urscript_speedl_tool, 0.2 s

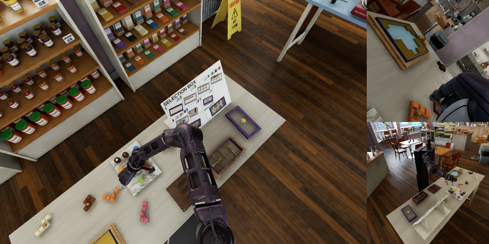R -325 895 109, -25 97 -6, -60 -20 -77, 59, tips 13 -11 103, 13 86 105, 5 36 63, -9 33 56, -18 33 50. Base. Camera 1008, -6 90 43, 100 6 0

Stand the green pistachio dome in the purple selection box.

speedl(in_tool([0.005, -0.006, 0.000, -0.10, -0.09, 0.00]), a=5)
rq_move(93)
set_thumb([-0.001, 0.038, 0.005])
set_index([-0.002, -0.055, 0.005])
set_middle([0.000, 0.000, 0.000])
set_ring([0.000, 0.000, 0.000])
set_little([0.000, 0.000, 0.000])
set_base([0.000, 0.000, 0.00])
